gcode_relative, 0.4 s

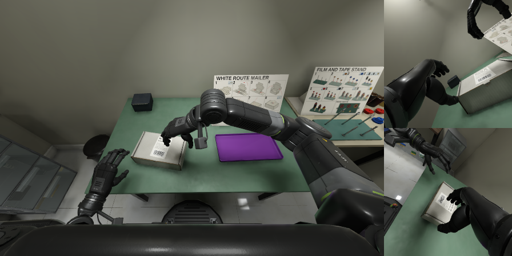R 323 52 218, 0 0 -100, 17 99 0, 73, tips 14 2 125, 21 90 126, 4 90 126, -13 91 122, -28 92 108. L 278 269 150, 78 -13 -61, -60 10 -79, 73, tips 15 -3 125, 21 -91 125, 4 -91 125, -12 -91 121, -27 -89 109. Base. Head 0 52. Camera 69 2 644, 62 0 -79, 0 -100 0

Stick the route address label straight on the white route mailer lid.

T1 G91 G1 X1.0 Y-1.2 Z-0.5 A0.0 B0.0 C0.0 S72.8
T2 G91 G1 X-1.3 Y-0.8 Z0.9 A0.0 B0.0 C0.0 S73.2
